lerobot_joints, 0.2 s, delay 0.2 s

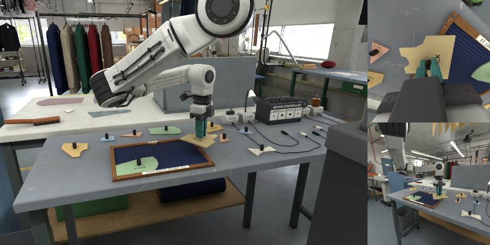R joints -53 60 103 121 -58 -94 71, 634 -92 938, 0 -1 -100, -63 77 -1, 14. Torso joints 547. Base. Camera -170 281 1295, 88 -33 -33, -35 -94 1
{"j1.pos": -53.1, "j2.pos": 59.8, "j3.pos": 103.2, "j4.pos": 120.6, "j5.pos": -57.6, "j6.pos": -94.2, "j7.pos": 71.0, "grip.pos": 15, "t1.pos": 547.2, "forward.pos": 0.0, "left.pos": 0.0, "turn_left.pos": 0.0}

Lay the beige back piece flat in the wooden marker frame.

{"j1.pos": -69.3, "j2.pos": 58.4, "j3.pos": 100.8, "j4.pos": 115.5, "j5.pos": -57.1, "j6.pos": -94.4, "j7.pos": 56.8, "grip.pos": 0, "t1.pos": 547.2, "forward.pos": 0.1, "left.pos": 0.1, "turn_left.pos": 0.0}
